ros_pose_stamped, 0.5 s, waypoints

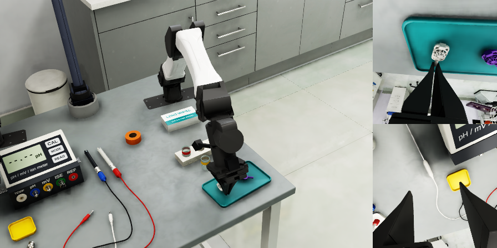R 398 -297 127, 3 3 -100, 7 100 3, 75. L 565 271 22, 40 4 -91, -5 100 2, 4. Camera 1312 -69 854, -76 25 -60, 35 93 -6
right_pose: {position: {x: 0.3977, y: -0.2966, z: 0.1272}, orientation: {x: 0.034, y: 0.999, z: 0.013, w: 0.014}}
right_gripper: {position: 0.0750}
left_pose: {position: {x: 0.5647, y: 0.2706, z: 0.0216}, orientation: {x: -0.025, y: 0.978, z: 0.014, w: 0.206}}
left_gripper: {position: 0.0039}

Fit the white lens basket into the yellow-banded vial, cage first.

right_pose: {position: {x: 0.3977, y: -0.2965, z: 0.1272}, orientation: {x: 0.034, y: 0.999, z: 0.013, w: 0.014}}
left_pose: {position: {x: 0.5659, y: 0.2702, z: 0.0307}, orientation: {x: -0.040, y: 0.977, z: 0.011, w: 0.210}}
left_gripper: {position: 0.0000}
